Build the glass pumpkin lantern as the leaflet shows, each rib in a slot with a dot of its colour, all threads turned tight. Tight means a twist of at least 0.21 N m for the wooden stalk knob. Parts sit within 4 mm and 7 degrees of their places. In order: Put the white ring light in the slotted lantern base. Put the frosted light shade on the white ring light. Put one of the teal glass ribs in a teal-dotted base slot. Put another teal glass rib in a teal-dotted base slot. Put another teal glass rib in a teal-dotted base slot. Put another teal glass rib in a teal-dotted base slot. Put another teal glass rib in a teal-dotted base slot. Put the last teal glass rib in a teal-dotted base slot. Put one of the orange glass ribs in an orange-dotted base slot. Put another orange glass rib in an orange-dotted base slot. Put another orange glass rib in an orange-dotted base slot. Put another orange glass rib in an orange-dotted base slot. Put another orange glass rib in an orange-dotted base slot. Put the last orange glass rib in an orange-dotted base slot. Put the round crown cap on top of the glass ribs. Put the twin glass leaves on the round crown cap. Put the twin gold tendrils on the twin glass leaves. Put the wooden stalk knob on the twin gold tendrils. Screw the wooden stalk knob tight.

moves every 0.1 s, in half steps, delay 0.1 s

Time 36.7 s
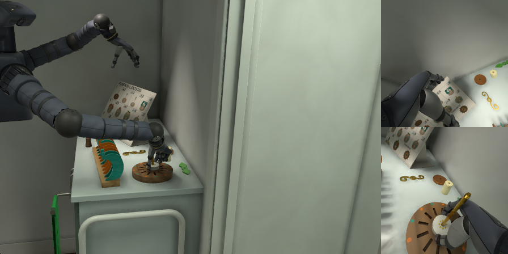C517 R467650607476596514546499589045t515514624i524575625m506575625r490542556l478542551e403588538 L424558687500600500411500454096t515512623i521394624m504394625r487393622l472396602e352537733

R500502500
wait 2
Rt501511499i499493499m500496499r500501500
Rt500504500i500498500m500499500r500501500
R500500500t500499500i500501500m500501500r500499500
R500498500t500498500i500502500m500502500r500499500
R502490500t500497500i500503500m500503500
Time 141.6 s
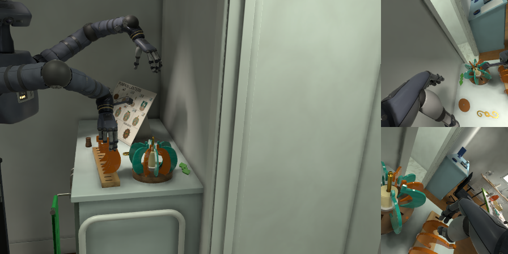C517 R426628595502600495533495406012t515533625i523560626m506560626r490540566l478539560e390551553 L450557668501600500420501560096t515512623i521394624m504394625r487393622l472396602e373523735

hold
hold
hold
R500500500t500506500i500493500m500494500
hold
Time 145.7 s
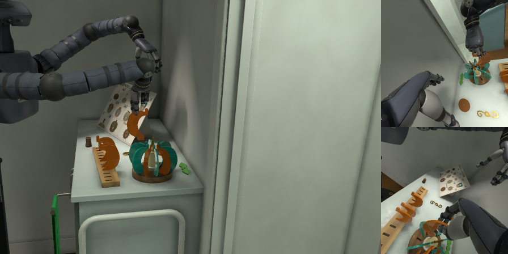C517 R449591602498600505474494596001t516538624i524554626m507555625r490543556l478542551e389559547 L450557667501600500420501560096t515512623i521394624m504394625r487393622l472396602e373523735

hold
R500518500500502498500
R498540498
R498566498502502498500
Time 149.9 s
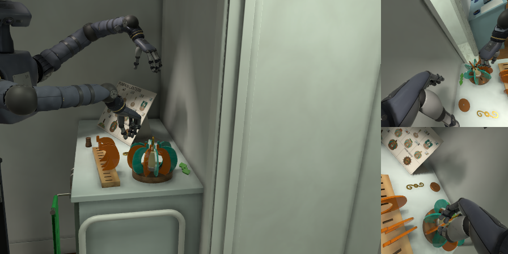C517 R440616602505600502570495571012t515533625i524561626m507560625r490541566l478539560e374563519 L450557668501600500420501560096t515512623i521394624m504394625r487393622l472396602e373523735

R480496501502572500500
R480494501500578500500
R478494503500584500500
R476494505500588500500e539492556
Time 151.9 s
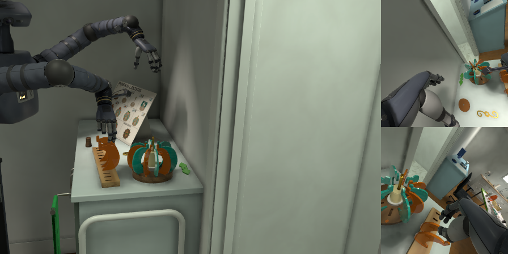C517 R423621604502600495533495406012t515533625i524561626m507560625r490540566l478539560e390550558 L450557668501600500420501560096t515512623i521394624m504394625r487393622l472396602e373524735

R500528498
R500532500
R500532500
R500520500
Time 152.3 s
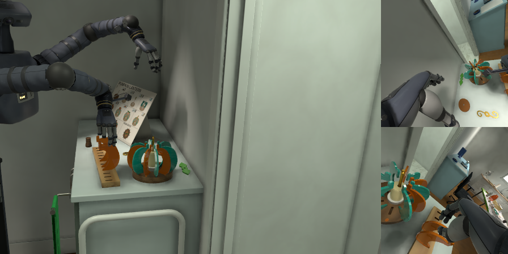C517 R424627603501600495533495406012t515533625i524561626m507560625r490540566l478539560e391554559 L450557668501600500420501560096t515512623i521394624m504394625r487393622l472396602e373524735

hold
hold
hold
hold
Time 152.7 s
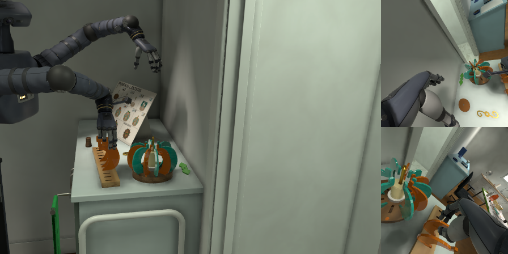C517 R424628603502600495533495406012t515533625i524561626m507560625r490540566l478539560e391554559 L450557668501600500420501560096t515512623i521394624m504394625r487393622l472396602e373524735

hold
hold
Rt500506500i499493500m499494500
hold
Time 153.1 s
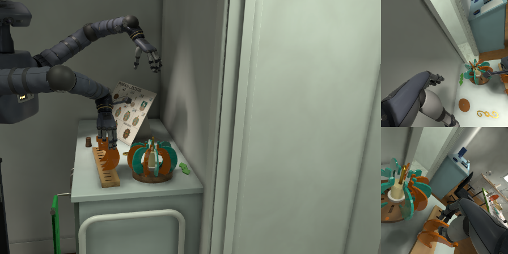C517 R424628603502600495533495406012t515533625i524561626m507560625r490540566l478539560e391554559 L450557668501600500420501560096t515512623i521394624m504394625r487393622l472396602e373524735

Rt500506500i499492499m500494500
Rt500502499i500496499m500499499
Rt501506497i500496498m500498498r500500499l501500499
Rt501511496i499495498m500496497r500500497l501500497
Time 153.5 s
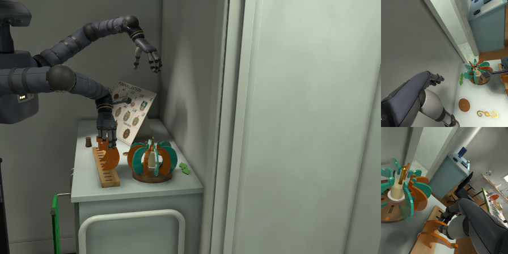C517 R424628603502600495533495406003t515536625i524554626m506555626r490540566l478539560e391554559 L450557668501600500420501560096t515512623i521394624m504394625r487393622l472396602e373524735

Rt502513496i498495498m500494498
R498498500r500500497l501500497
R498488500i499494498m499494498r500500497l501500497
R500476500
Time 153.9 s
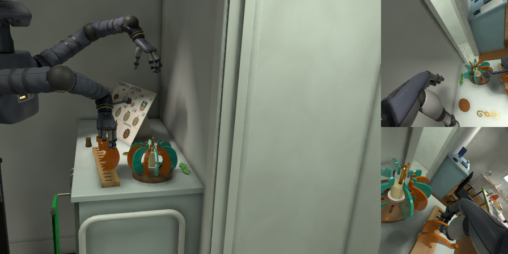C517 R424628603501600495533495406001t515538624i523554626m507555626r490540563l479539556e391554558 L450557668501600500420501560096t515512623i521394624m504394625r487393622l472396602e373524735

R500470500m499495497r500500497l500500498
R500462500
R504440502500494500500r500501497l500500498e492458498
R508418504500484500500e482424499
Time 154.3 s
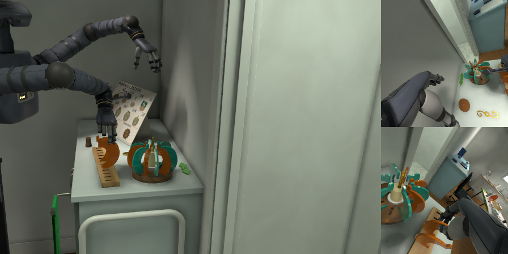C517 R424620603501600495534495406001t515538624i524554626m506555625r490540559l479539554e390548558 L450557668501600500420501560096t515512623i521394624m504394625r487393622l472396602e373523735

R516404509500464500500e474416491
R525404517500444500500r500501498l500501499e473434479
R535424520500428500500e476458465
R541448522500418500500e482488451
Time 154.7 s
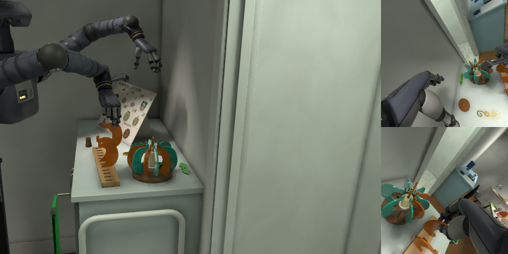C517 R429600606503600496563495422001t515538624i524554626m506555625r490541557l479540552e385533553 L450557668501600500420501560096t515512623i521394624m504394625r487393622l472396602e373523735

R545464522500414500500r499502499l500501499e485504445
R545472522500412498500e485510445
R545474522502412498500e485516445
R543474524502412500500e488522451
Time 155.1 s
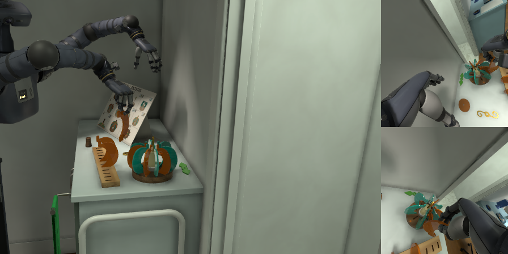C517 R438592612505600498597495477001t515538624i524554626m506555625r490543556l478541551e381535542 L450557667501600500420501560096t515512623i521394624m504394625r487393622l472396602e373523735

R543474524502412500500e494526464
R543478524502414498500
R543488520502420498500
R541500518502428500500
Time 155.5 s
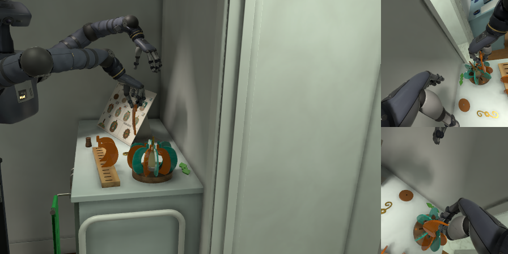C517 R448587617505600501591495542001t515538624i524554626m506555625r490543556l478541551e382542537 L450557668501600500420501560096t515512623i521394624m504394625r487393622l472396602e373523735

R529518515502448500500
R516528509502468500500
R506520504502486500500
hold
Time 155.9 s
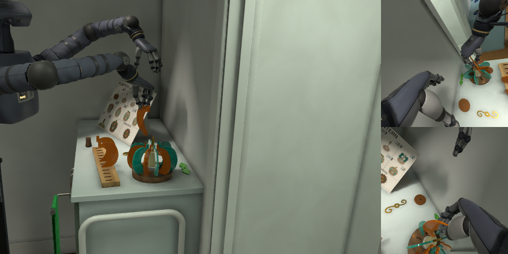C517 R454591620504600504571495570001t515538624i524554626m506555625r490543556l478541551e385550539 L450557668501600500420501560096t515512623i521394624m504394625r487393622l472396602e373523735

hold
hold
R498518500500500498500
R498542500e500512494
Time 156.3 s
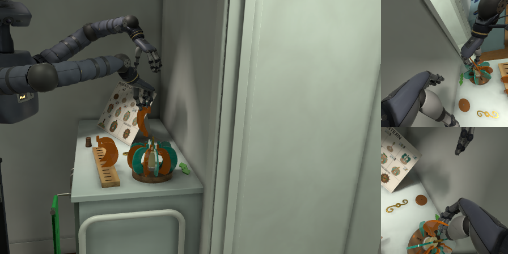C517 R453591620504600504571494570001t515538624i524554626m506555625r490543556l478541551e385551538 L450557668501600500420501560096t515512623i521394624m504394625r487393622l472396602e373523735

R498568500498502500500e502524496
R498586500e504534498
R498594500e504542498
R500588500e504544500
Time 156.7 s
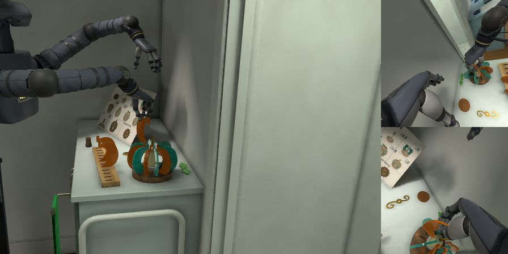C517 R453607620504600503572495570001t515538624i524554626m506555625r490543556l478541551e385558537 L450557668501600500420501560096t515512623i521394624m504394625r487393622l472396602e373523735

R500570500e502536500
R500546500e502522502
R500520500e500510500
Re500504500
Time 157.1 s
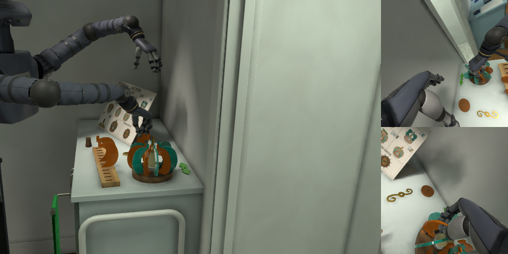C517 R453621620504600503572495570001t515538624i524554626m506555625r490543556l478541551e386564538 L450557668501600500420501560096t515512623i521394624m504394625r487393622l472396602e373523735

R498498500
hold
R500500500
R500506500
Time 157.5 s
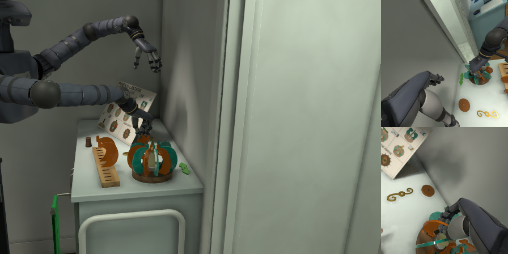C517 R453621620505600503572495570001t515538624i524554626m506555625r490543556l478541551e386564538 L450557668501600500420501560096t515512623i521394624m504394625r487393622l472396602e373523735

R500512500
R500516500
R500518500
R500520500
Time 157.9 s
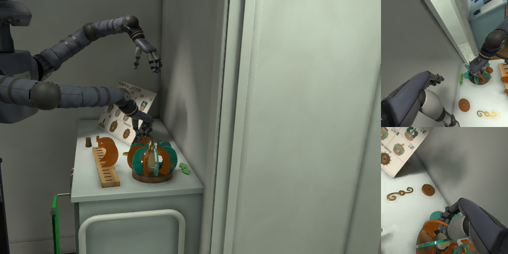C517 R453624620505600503571495570001t515538624i524554626m506555625r490543556l478541551e386566538 L450557668501600500420501560096t515512623i521394624m504394625r487393622l472396602e373523735

R500518500
R500510500
hold
hold
